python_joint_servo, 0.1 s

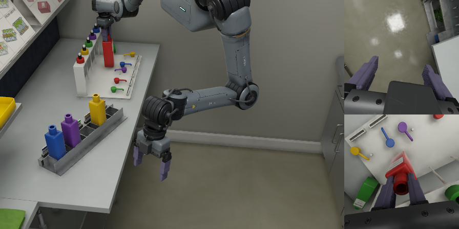R joints 12 32 82 48 42 -78 -75, 103 -786 192, 0 0 -100, 76 65 0, 28. L joints -18 3 9 124 20 -98 -2, 343 352 295, 16 7 -99, 42 -91 0, 94. Torso joints 711. Base. Camera 693 1194 1183, -36 -72 -60, -90 44 1
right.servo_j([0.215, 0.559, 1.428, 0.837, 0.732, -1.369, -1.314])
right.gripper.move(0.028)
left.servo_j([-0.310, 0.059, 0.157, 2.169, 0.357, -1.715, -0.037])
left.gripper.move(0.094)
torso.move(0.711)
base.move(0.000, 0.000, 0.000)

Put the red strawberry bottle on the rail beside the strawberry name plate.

right.servo_j([0.136, 0.440, 1.323, 1.081, 0.743, -1.529, -1.462])
right.gripper.move(0.000)
left.servo_j([-0.309, 0.059, 0.158, 2.169, 0.357, -1.715, -0.038])
